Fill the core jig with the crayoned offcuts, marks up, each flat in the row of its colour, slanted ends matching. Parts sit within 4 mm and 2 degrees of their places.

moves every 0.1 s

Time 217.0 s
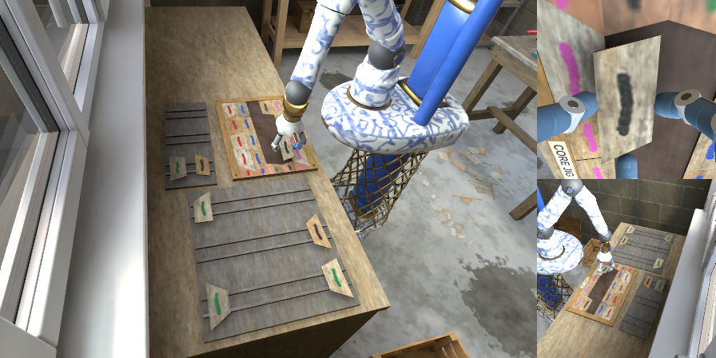C549 R529686453500597522404494526055t500468646i527516646m463522647e554550458

R501500500
hold
hold
R497503499499500500500
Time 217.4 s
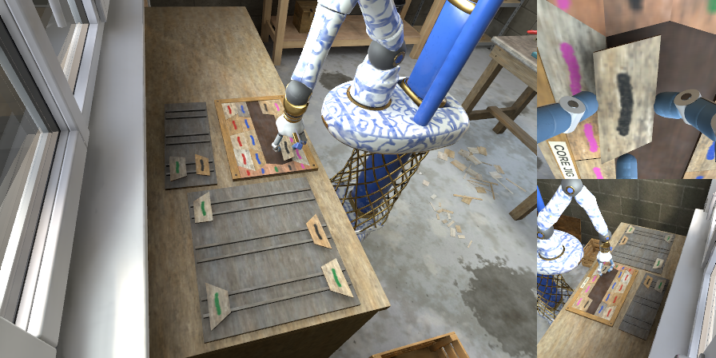C549 R529687453500597522404494526055t500468646i527516646m463522647e554550458

R494506499498500499500
R494507499
R496507499
R499506500
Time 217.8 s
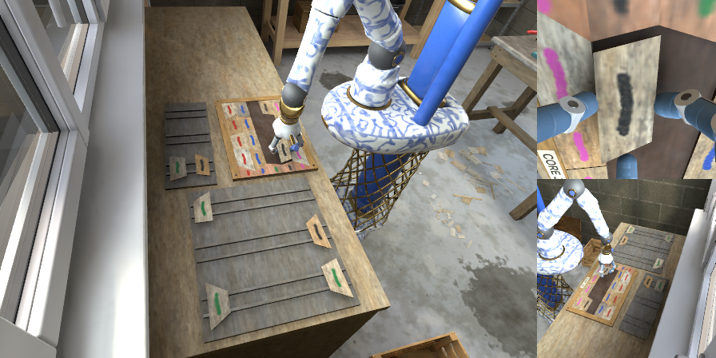C549 R527690453500598521404495526055t500468646i527516646m463522647e551552458

R500504500
hold
hold
R500500500
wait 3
Rt500494500i506503500
